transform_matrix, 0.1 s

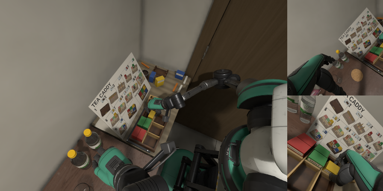R 443 -146 79, 0 0 -100, 100 -1 0, 19, tips 15 24 124, 15 71 125, 6 45 63, -10 43 56, -22 42 51. L 429 205 356, 0 0 -100, -96 27 0, 96, tips 15 12 123, 21 -106 124, 4 -106 125, -13 -107 122, -28 -104 102. Base. Camera 346 254 848, 21 -53 -82, -90 -42 4
right matrix: 0.011 1.000 -0.001 0.443 1.000 -0.011 -0.002 -0.146 -0.002 -0.001 -1.000 0.079; gripper: 0.019; thumb: 0.015 0.024 0.124; index: 0.015 0.071 0.125; middle: 0.006 0.045 0.063; ring: -0.010 0.043 0.056; little: -0.022 0.042 0.051
left matrix: -0.271 -0.963 0.002 0.429 -0.963 0.271 0.004 0.205 -0.004 -0.001 -1.000 0.356; gripper: 0.096; thumb: 0.015 0.012 0.123; index: 0.021 -0.106 0.124; middle: 0.004 -0.106 0.125; ring: -0.013 -0.107 0.122; little: -0.028 -0.104 0.102
base: 0.000 0.000 0.000

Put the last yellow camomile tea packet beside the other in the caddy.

right matrix: 0.011 1.000 -0.001 0.443 1.000 -0.011 -0.002 -0.146 -0.002 -0.001 -1.000 0.080; gripper: 0.021; thumb: 0.015 0.021 0.124; middle: 0.006 0.044 0.067; ring: -0.010 0.041 0.058; little: -0.022 0.041 0.053
